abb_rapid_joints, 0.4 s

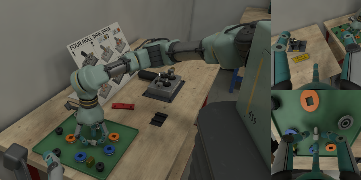R joints 59 47 -70 95 103 -107 -141, 498 -293 34, 0 0 -100, -78 -63 0, 37, tips 0 -29 147, 22 13 147, -22 13 147. L joints 57 58 -49 138 -148 69 -48, 503 146 304, 69 -55 -47, -42 -84 35, 142, tips 0 82 147, 71 -41 147, -71 -41 147. Torso joints 455. Base. Camera 319 345 624, 4 -86 -51, -100 -5 0
T_ROB_R: MoveAbsJ [59.1,47.4,-69.9,95.0,103.4,-107.0,-140.6], vmax, fine, tool0;
T_ROB_R: g_MoveTo 36.7;
T_ROB_R: Set_thumb [0.0,-28.5,146.7];
T_ROB_R: Set_index [21.7,12.6,146.7];
T_ROB_R: Set_middle [-21.9,12.7,146.7];
T_ROB_L: MoveAbsJ [57.1,58.1,-48.8,137.5,-147.5,69.3,-47.5], vmax, fine, tool0;
T_ROB_L: g_MoveTo 142.1;
T_ROB_L: Set_thumb [0.0,82.0,146.6];
T_ROB_L: Set_index [71.1,-41.0,146.5];
T_ROB_L: Set_middle [-71.1,-41.0,146.5];
Set_torso [454.8];
Set_base [0.0,0.0,0.0];

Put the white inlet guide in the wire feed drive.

T_ROB_R: MoveAbsJ [59.0,47.4,-69.8,95.0,103.3,-107.0,-140.6], vmax, fine, tool0;
T_ROB_R: g_MoveTo 23.0;
T_ROB_R: Set_thumb [0.0,-25.1,146.4];
T_ROB_R: Set_index [22.2,12.3,146.1];
T_ROB_R: Set_middle [-21.9,12.4,146.2];
Set_base [0.3,0.0,0.0];
